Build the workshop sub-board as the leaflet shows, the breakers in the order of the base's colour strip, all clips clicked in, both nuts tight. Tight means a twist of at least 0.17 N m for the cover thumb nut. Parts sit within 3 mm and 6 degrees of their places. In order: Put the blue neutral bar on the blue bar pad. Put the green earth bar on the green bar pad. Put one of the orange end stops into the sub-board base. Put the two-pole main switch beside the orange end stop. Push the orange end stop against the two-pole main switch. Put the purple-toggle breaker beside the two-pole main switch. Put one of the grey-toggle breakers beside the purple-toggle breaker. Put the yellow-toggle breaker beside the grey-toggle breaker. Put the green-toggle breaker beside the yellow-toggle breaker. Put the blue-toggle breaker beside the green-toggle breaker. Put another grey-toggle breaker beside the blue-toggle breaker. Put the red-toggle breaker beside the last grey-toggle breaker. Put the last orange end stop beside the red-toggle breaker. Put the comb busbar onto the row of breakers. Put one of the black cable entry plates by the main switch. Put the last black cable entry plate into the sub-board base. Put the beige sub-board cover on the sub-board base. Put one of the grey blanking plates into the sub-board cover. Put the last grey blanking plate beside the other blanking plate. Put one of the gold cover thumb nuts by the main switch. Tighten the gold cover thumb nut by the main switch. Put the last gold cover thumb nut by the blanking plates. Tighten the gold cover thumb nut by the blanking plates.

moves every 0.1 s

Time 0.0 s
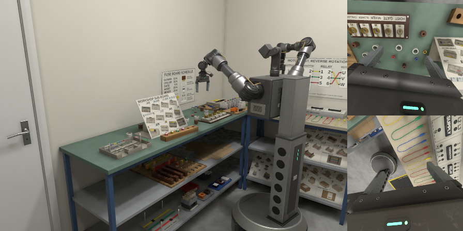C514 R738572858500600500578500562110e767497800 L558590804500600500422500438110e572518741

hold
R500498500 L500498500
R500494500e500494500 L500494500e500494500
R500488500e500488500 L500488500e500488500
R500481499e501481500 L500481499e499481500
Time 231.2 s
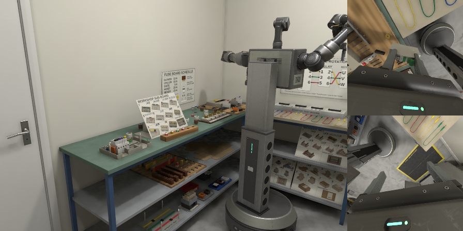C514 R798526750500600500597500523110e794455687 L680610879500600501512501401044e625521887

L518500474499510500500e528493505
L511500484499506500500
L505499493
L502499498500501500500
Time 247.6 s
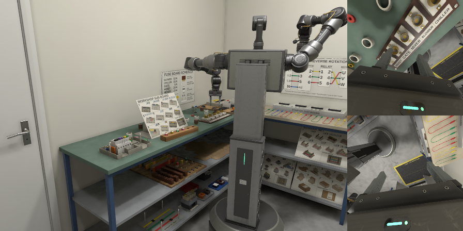C514 R744526761500600500581500559110e763455700 L594624830500600500596500472065e534533820

R502500499 B576497447
B575497450
B574497450
B571497452
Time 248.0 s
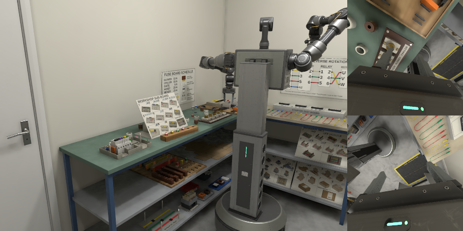C514 R768526771500600500589500547110e778455707 L630624861500600500591500459065e570533860

B568497454
B565497456
B561498459
B557498463
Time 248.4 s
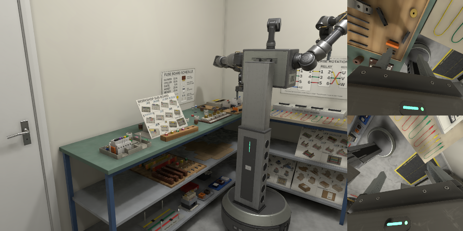C514 R790526777500600500594500535110e793455712 L664624883500600500585501448065e605533891

B551498466
B546498468
B541499473
R498499498 B536499478
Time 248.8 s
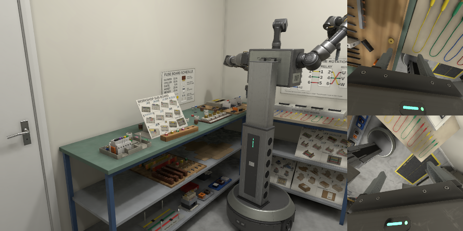C514 R806526779500600500596500527110e803455715 L689624896500600500580501441065e633533910

B529499482
B522499485
R497499499 L497499499 B516500490
B509500494
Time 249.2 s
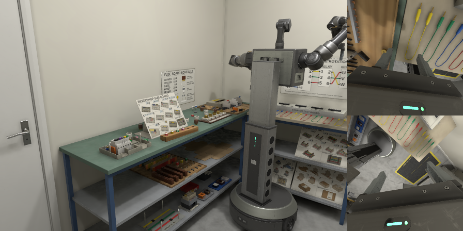C514 R813526780499600500597501523110e809455716 L701624902499600500578501438065e648533918

hold
hold
hold
hold
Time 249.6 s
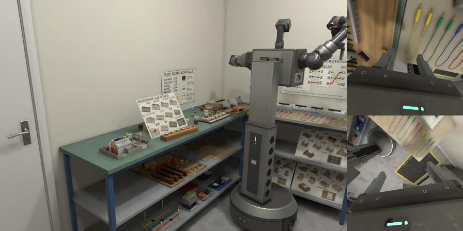C514 R813526779500600500597500523110e809455716 L701624902500600501578501437065e649533919

hold
hold
hold
hold
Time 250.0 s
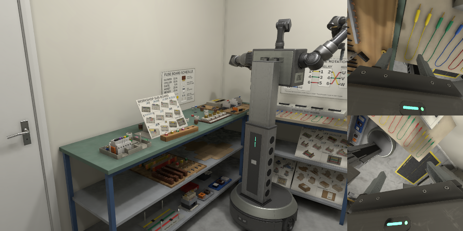C514 R813526780500600500597500523110e809455716 L702624902500600501578501437065e649533919

L496500508
L492500519
L485500535
L481500546
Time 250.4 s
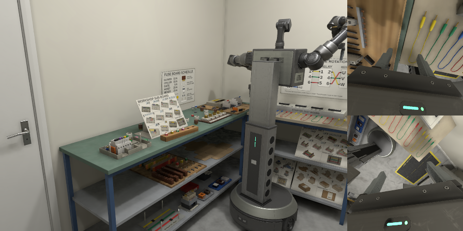C514 R813526779500600500597500523110e809455716 L698624911500600500578501437065e644532918

L477500553
L477500554
L477500554500501500500
L478500554
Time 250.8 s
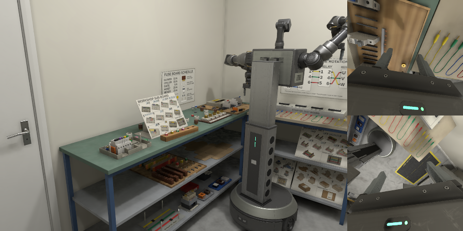C514 R813526779500600500597500523110e809455716 L689624932500600500577500437065e637531916

L478500555
L478500555e506495502
L478500555e511496502
L478499554
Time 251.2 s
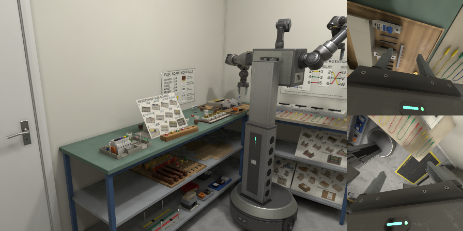C514 R813526780500600500597500523110e809455716 L680624954500600500577500437065e638530917

L479500550
L482500545
L487500534501501500500
L492500522
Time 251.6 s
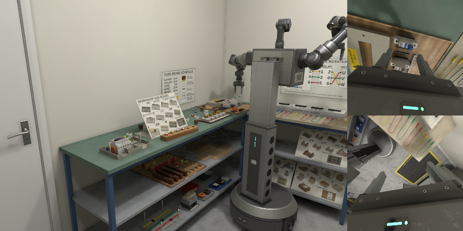C514 R813526780500600500597500523110e809455716 L673624969500600500577500436065e648532919

L496500510
hold
L500500500
hold
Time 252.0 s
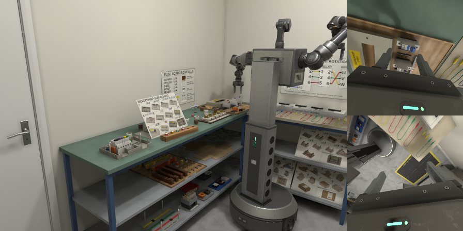C514 R813526779500600500597500523110e809455716 L672624972500600500577500436065e651532919

hold
hold
L502504499
L504508498
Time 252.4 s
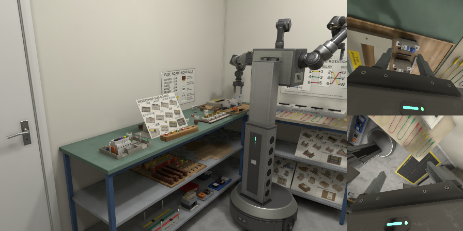C514 R813526780500600500597500523110e809455716 L673625972500600500577500436065e651533919

L506514498
L507517498
L505515499
L503510499
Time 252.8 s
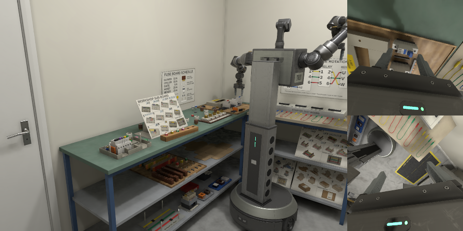C514 R813526780500600500597500523110e809455716 L675631971500600500577500436065e654536919

L501505500
hold
hold
hold
hold
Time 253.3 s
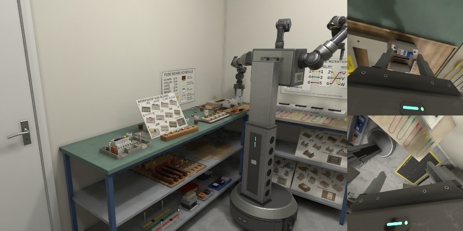C514 R813526779500600500597500523110e809455716 L675632971500600500577500436065e654537919

L500504500
L499510500
L500515500
L500517500
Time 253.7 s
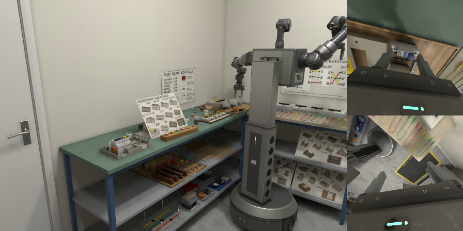C514 R813526779500600500597500523110e809455716 L675635971500600500577500436065e656539919

L501515500
L499511499
L500505500
hold
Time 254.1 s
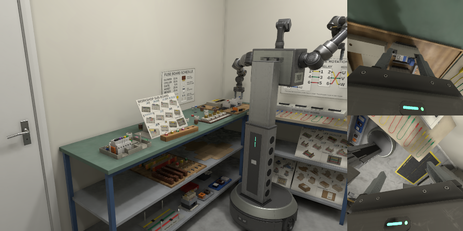C514 R813526780500600500597500523110e809455716 L675640971500600500577500436065e658542919

hold
L500500499500500500460
L500500500500500500460
L500500500500500500460
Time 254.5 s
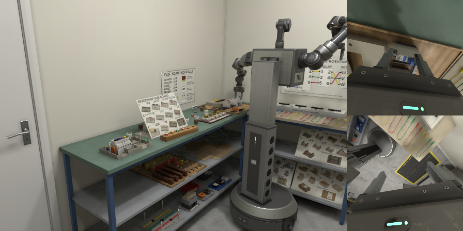C514 R813526779500600500597500523110e809455716 L675640971500600500577500436054e658542919

L500500500500500500460
L500500499500500500460
L500500500500500500490
L500500500500500500490
L500500500500500500490
